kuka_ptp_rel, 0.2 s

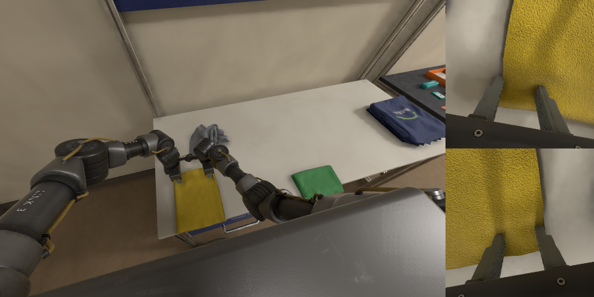R joints 25 -10 -21 63 -19 -90 -49, 523 -41 839, 0 0 -100, 100 1 0, 41. L joints 67 7 -111 60 -59 -9 56, 530 113 838, 0 0 -100, -100 -2 0, 43. Torso joints 917. Base. Head -14 54. Camera 119 -18 1603, 56 -14 -81, -25 -97 0

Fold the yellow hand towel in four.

R: PTP_REL {A1 -0.22, A2 0.05, A3 -0.13, A4 0.44, A5 0.00, A6 -0.12, A7 0.13}
R: GRIP(37.0)
L: PTP_REL {A1 -0.03, A2 0.10, A3 0.01, A4 0.41, A5 -0.03, A6 -0.35, A7 0.22}
L: GRIP(39.5)
